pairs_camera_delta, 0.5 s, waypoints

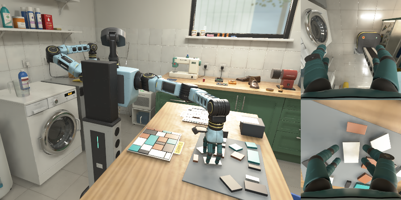R 259 238 811, -3 94 33, 10 -32 94, 54, tips 19 -35 131, 19 35 132, -19 35 131, -19 -35 131. L -479 -218 1593, -4 95 32, 94 15 -32, 112, tips 19 66 131, 19 -66 131, -19 -66 131, -19 66 131. Base. Camera 522, 3 -95 -32

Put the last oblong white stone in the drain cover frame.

R: position x=-2 y=+21 z=+9 grip=-10 thumb thumb_x=+0 thumb_y=+5 thumb_z=+0 index index_x=+0 index_y=-5 index_z=+0 middle middle_x=+0 middle_y=-5 middle_z=+0 ring ring_x=+0 ring_y=+5 ring_z=+0 | L: position x=+0 y=+0 z=+0 | base forward=+0 left=+0 turn_left=+0.0
